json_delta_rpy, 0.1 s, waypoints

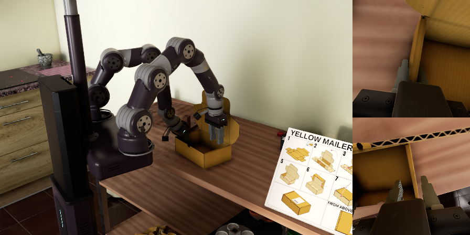R 476 -109 124, 6 1 -100, 5 -100 -1, 40. L 469 112 25, 53 2 -85, 5 -100 0, 14. Base. Camera -476 -1386 845, 47 80 -36, 85 -52 -3

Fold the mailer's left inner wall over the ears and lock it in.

{"right": {"position": {"x": 2.5, "y": 0.3, "z": -0.9}, "rotation": {"roll": 0.1, "pitch": -0.7, "yaw": 0.0}}, "left": {"position": {"x": 0.1, "y": 1.3, "z": -6.6}, "rotation": {"roll": 0.1, "pitch": -1.7, "yaw": 0.1}, "grip": 0.42}, "base": {"forward": 0.0, "left": -0.1, "turn_left": 0.0}}
